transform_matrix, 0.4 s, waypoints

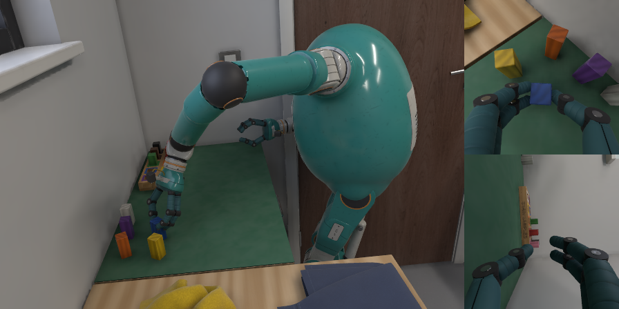R 367 -29 888, 75 66 2, -2 -1 100, 23, tips 0 -20 146, 12 19 147, -12 20 147. L 389 534 855, 18 52 -84, 95 -32 0, 23, tips 0 20 145, 12 -21 146, -12 -20 147. Base. Camera -184 1209 1415, 40 -82 -41, -91 -40 -10
right matrix: -0.661 -0.015 0.750 0.367 0.751 -0.009 0.661 -0.029 -0.003 1.000 0.017 0.888; gripper: 0.023; thumb: 0.000 -0.020 0.146; index: 0.012 0.019 0.147; middle: -0.012 0.020 0.147
left matrix: 0.264 0.948 0.176 0.389 0.795 -0.317 0.518 0.534 0.547 0.003 -0.837 0.855; gripper: 0.023; thumb: 0.000 0.020 0.145; index: 0.012 -0.021 0.146; middle: -0.012 -0.020 0.147
base: 0.000 0.000 0.000

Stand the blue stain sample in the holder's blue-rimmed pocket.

right matrix: -0.661 -0.015 0.750 0.367 0.751 -0.009 0.661 -0.029 -0.003 1.000 0.018 0.888; thumb: 0.000 -0.021 0.146; index: 0.012 0.020 0.147
left matrix: 0.264 0.948 0.176 0.389 0.794 -0.317 0.518 0.534 0.547 0.003 -0.837 0.864; gripper: 0.008; thumb: 0.000 0.007 0.140; index: 0.012 -0.011 0.144; middle: -0.012 -0.010 0.143
